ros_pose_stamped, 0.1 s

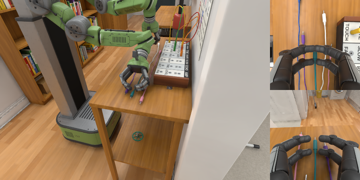R 518 -320 787, -1 -85 -53, -100 1 0, 16, tips 19 -16 131, 18 16 131, -18 15 130, -18 -16 130. L 508 117 822, 0 34 -94, 100 1 0, 0, tips 19 4 131, 18 -5 131, -18 -9 131, -18 10 131. Base. Camera 687 -801 1183, -25 75 -61, 96 28 -4
right_pose: {position: {x: 0.5181, y: -0.3196, z: 0.7870}, orientation: {x: 0.616, y: -0.621, z: 0.340, w: 0.346}}
right_gripper: {position: 0.0160}
right_thumb: {thumb_x: 0.0185, thumb_y: -0.0161, thumb_z: 0.1308}
right_index: {index_x: 0.0184, index_y: 0.0160, index_z: 0.1306}
right_middle: {middle_x: -0.0184, middle_y: 0.0152, middle_z: 0.1299}
right_ring: {ring_x: -0.0184, ring_y: -0.0156, ring_z: 0.1305}
left_pose: {position: {x: 0.5077, y: 0.1175, z: 0.8219}, orientation: {x: -0.694, y: -0.699, z: -0.124, w: 0.121}}
left_gripper: {position: 0.0000}
left_thumb: {thumb_x: 0.0191, thumb_y: 0.0037, thumb_z: 0.1308}
left_index: {index_x: 0.0184, index_y: -0.0053, index_z: 0.1309}
left_middle: {middle_x: -0.0184, middle_y: -0.0085, middle_z: 0.1305}
left_ring: {ring_x: -0.0184, ring_y: 0.0097, ring_z: 0.1308}
base: {forward: 0.0000, left: 0.0000, turn_left: 0.000}

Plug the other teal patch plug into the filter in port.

right_pose: {position: {x: 0.5170, y: -0.3192, z: 0.7838}, orientation: {x: 0.617, y: -0.621, z: 0.339, w: 0.346}}
right_gripper: {position: 0.0157}
right_thumb: {thumb_x: 0.0185, thumb_y: -0.0165, thumb_z: 0.1312}
right_index: {index_x: 0.0184, index_y: 0.0155, index_z: 0.1312}
right_middle: {middle_x: -0.0184, middle_y: 0.0167, middle_z: 0.1303}
right_ring: {ring_x: -0.0184, ring_y: -0.0155, ring_z: 0.1305}
left_pose: {position: {x: 0.5084, y: 0.1172, z: 0.8215}, orientation: {x: -0.694, y: -0.699, z: -0.123, w: 0.122}}
left_thumb: {thumb_x: 0.0187, thumb_y: -0.0152, thumb_z: 0.1147}
left_index: {index_x: 0.0184, index_y: 0.0231, index_z: 0.1058}
left_middle: {middle_x: -0.0184, middle_y: 0.0192, middle_z: 0.1081}
left_ring: {ring_x: -0.0184, ring_y: -0.0183, ring_z: 0.1081}
base: {forward: 0.0001, left: -0.0001, turn_left: 0.000}
